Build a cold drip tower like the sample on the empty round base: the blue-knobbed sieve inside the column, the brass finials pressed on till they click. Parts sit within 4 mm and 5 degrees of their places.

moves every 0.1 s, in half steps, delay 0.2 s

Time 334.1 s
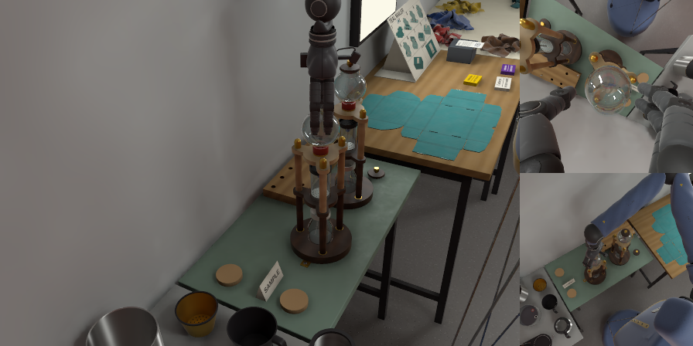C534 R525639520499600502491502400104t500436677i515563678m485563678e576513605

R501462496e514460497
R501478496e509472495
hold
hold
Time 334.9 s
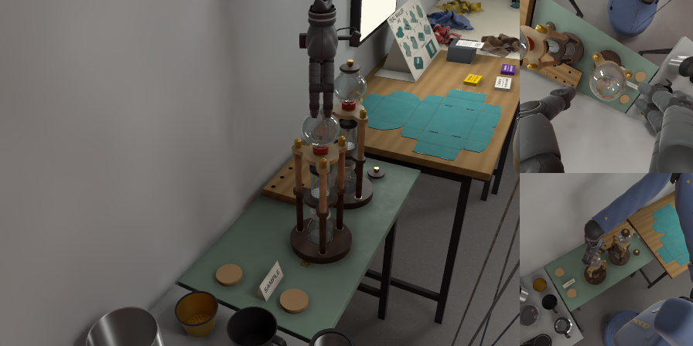C534 R525631520500600502491502400104t500436677i515563678m485563678e579505604

hold
hold
R502498495
hold
R503496497t500507500i500496500m500496500
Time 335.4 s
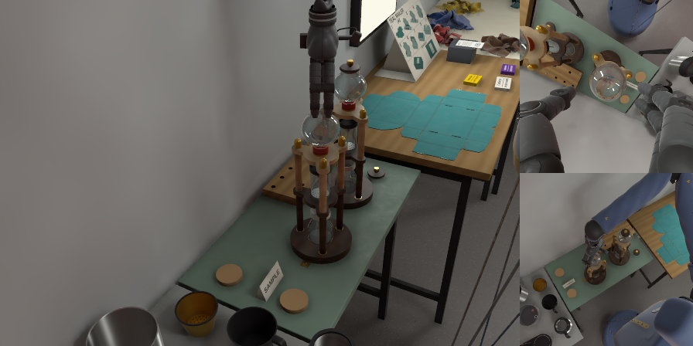C534 R525631520500600502491502400104t500436677i515563678m485563678e579505604

R506484500t500515500i500488500m500488500
R517470506500498500500t500513500m500488500
R542466521t500507500i500488500m500488500
R568470535498498501500t500502500i500488500m500488500e567484550
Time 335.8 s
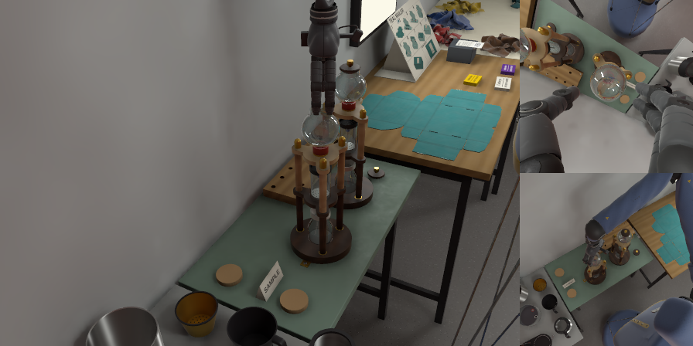C534 R527628521500600502492502400084t500448677i515554678m485554678e581503605

R583482546498496501500t500502500i500488500m500488500e582490562
R588494555497494499500t500510500i500488500m500488500e587504564
R584506561499494498500t500512500i500488500m500488500e590514567
R579512565499494498500t500512500i500489500m500489500
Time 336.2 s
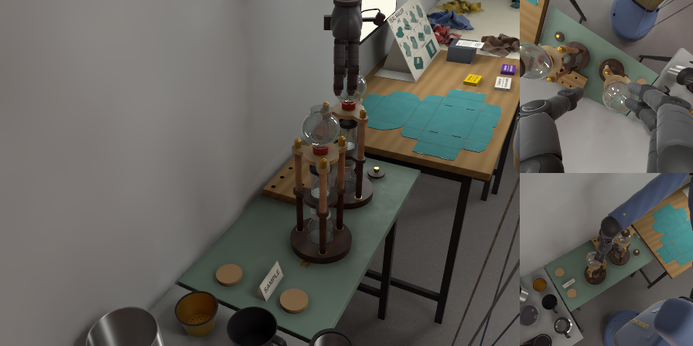C534 R544624531499600500495500400066t500452677i515541678m485541678e598501617

R576518568499494496500t500512500i500495500m500495500
R568522571499496496500t500505500i500496500m500496500e602536563
R564528577497494499500t500505500e610538558
R559530581498494501500t500503499i500495499m500496499e615542554
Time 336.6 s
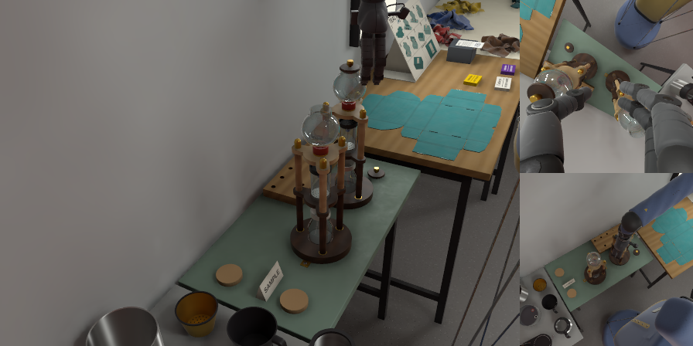C534 R560628547500600499499499400043t500466677i515532678m485532678e619506631

R552534583499494498500t500501500i500499500m500499500e610548549
R541538583499494498500t500501500e600550540
R533544584500494500500e598550535
R530548587500496500500i500501500e592548526
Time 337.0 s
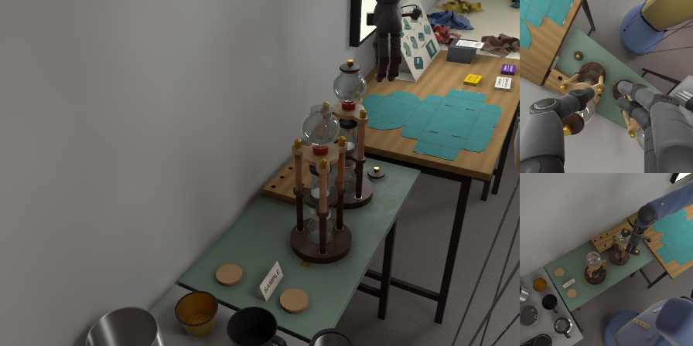C534 R571636566500600496504496400039t500468677i515529678m485530678e642516641

R525552587500496500500
R519554582500496500500
R515562577500496500500
R512570574
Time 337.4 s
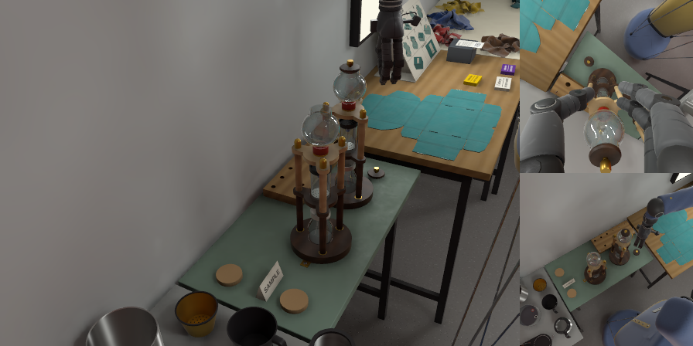C534 R577648585501600494508494400039t500469677i515530678m485530678e660526646

R508578563e528540507
R503586550e513538506
R503592531e495544504
R503600514e484550504
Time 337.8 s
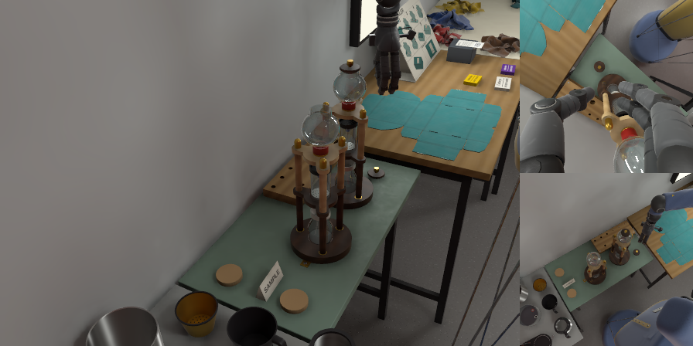C534 R579669601502600494509494401039t500469677i515530678m485530678e666535648

R501602502e475548503
R499602496
R500602494
R501602496e468554499
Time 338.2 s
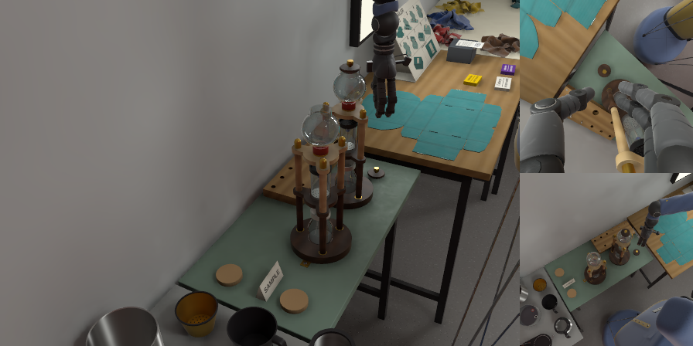C534 R579692602502600494509494401039t500469677i515530678m485530678e660545648

R501602496
R499602496
R498596494501500502500e466554493
R501586496e467552491
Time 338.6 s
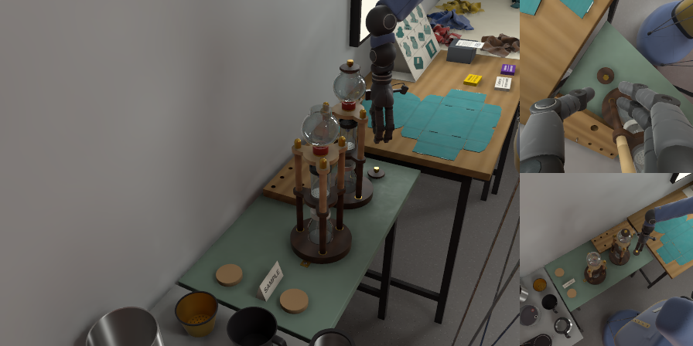C534 R579712602502600495509494401039t500469677i515530678m485530678e652557648

R500566494e489554493
R501544496e514554497
R501518497
R501504497
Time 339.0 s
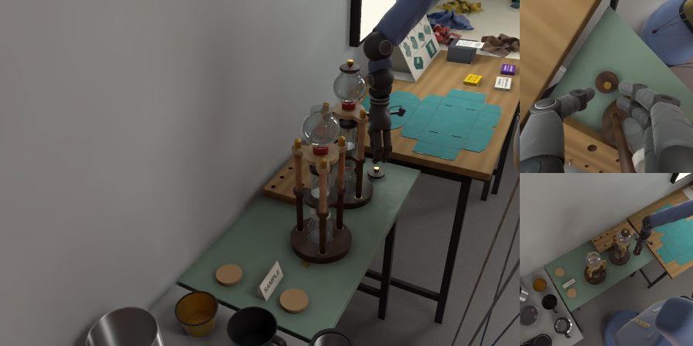C534 R579728602502600495509494401039t500469677i515530678m485530678e648568646

hold
hold
hold
hold
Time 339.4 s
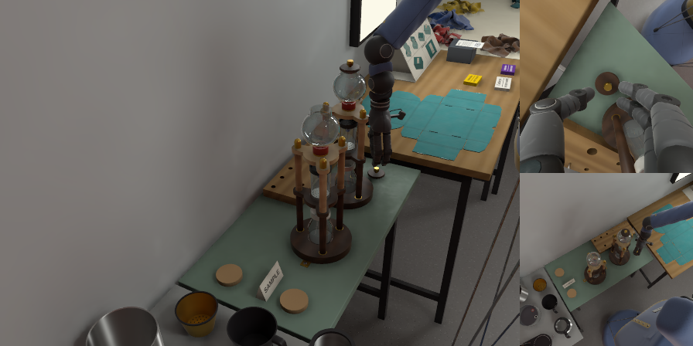C534 R579728602501600495509495401039t500469677i515530678m485530678e649569646

R501496497
hold
R499496498
R499496498
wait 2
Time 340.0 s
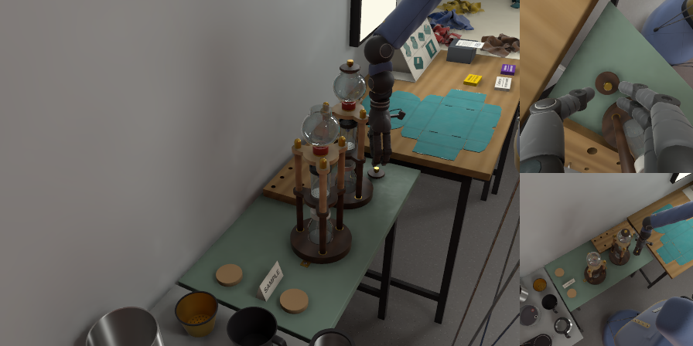C534 R579728602501600495509495401039t500469677i515530678m485530678e649569646

R501506497t500505500i500495500m500495500e504514499
R501518497e508528497
R503530497t500505500i500495500m500495500e509542495
R502536495t500505500i500495500m500495500
R503532497t500505500i500495500m500495500
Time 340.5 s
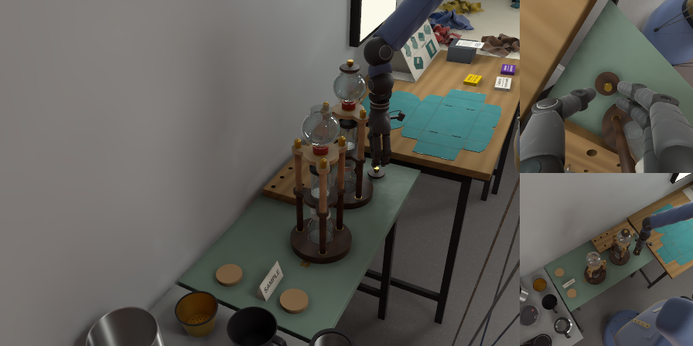C534 R579731602501600495509495401031t500473677i515526678m485526678e650574646

R499522498t500505500i500495500m500495500
R501510496t500505500i500495500m500495500
Rt500505500i500495500m500495500
Rt500505500i500495500m500495500
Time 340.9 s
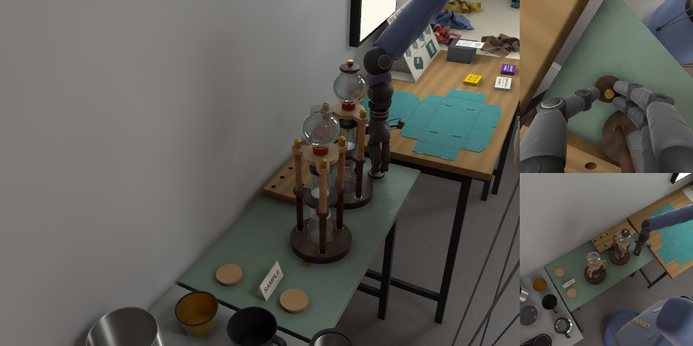C534 R579738602501600495509494401020t500478677i515521678m485521678e649578645

Rt500505500i500495500m500495500
Rt500501500i500499500m500499500
Rt500503499i500497499m500497499
Rt500506497i500496498m500496498
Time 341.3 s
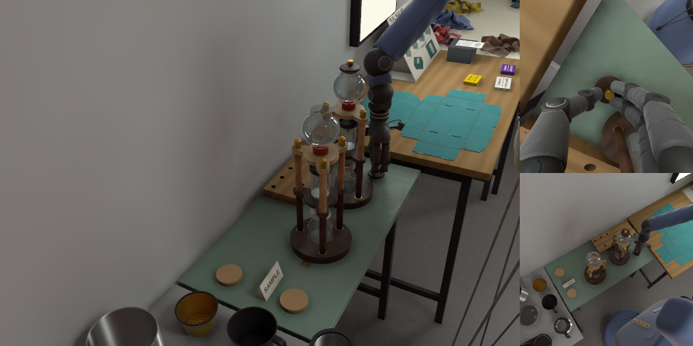C534 R579738601501600495509495401009t500484677i515515678m485515678e649578645

Rt500507497i500495498m500495498
Rt500507497i500495498m500494498
Rt500503499i500498499m500496499
Ri500498500
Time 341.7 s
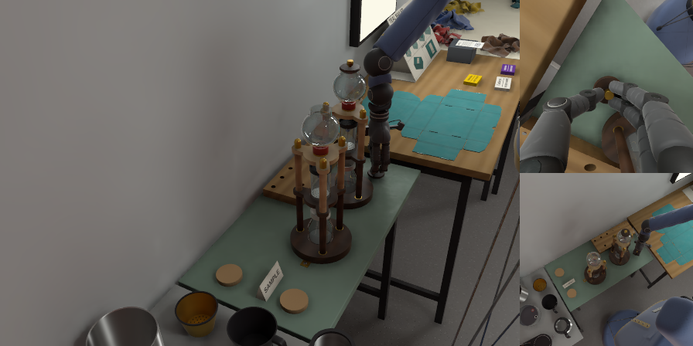C534 R579738601501600495509495401005t500486675i515513677m485514677e649578645

hold
hold
R499494498
R501480497
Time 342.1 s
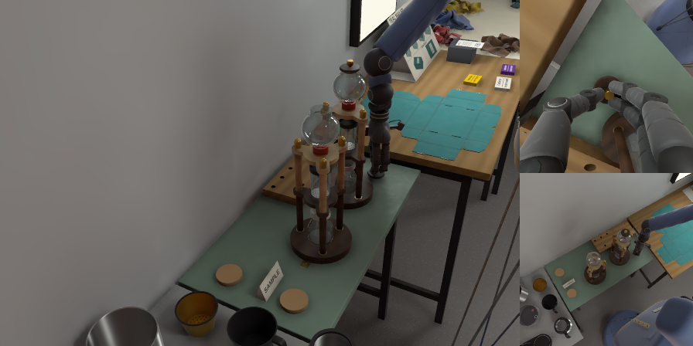C534 R579738601501600495509495401005t500486676i515513678m485514678e649578645

R501460497
R501434497
R501414497e522456509
R501398497502502499500e527450509
